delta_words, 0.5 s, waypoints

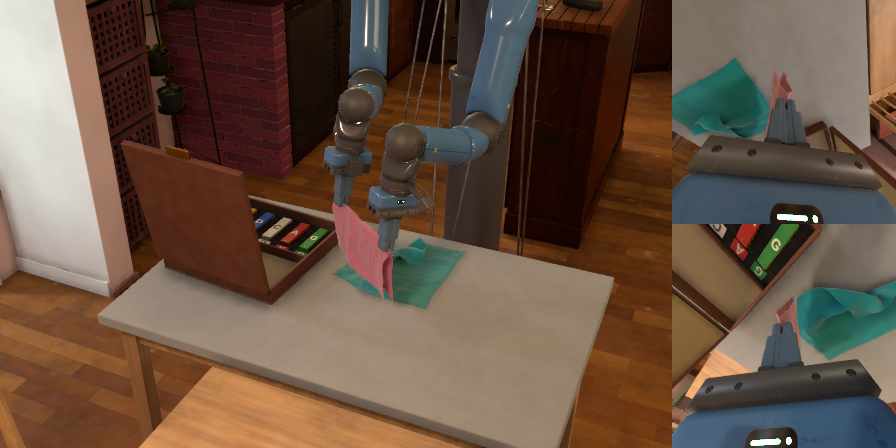R -8 912 1617, -16 98 -8, 89 18 43, 2. L 82 912 1430, -16 98 -8, -89 -18 -43, 2. Base. Camera 1875, -1 52 86, 100 2 0

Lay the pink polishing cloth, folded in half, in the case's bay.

R left 201 down 4 away 5 tipnear 4 ccw 18 tipleft 5 close 1 L left 152 down 4 away 50 tipnear 5 ccw 19 tipleft 5 close 2 B500500500
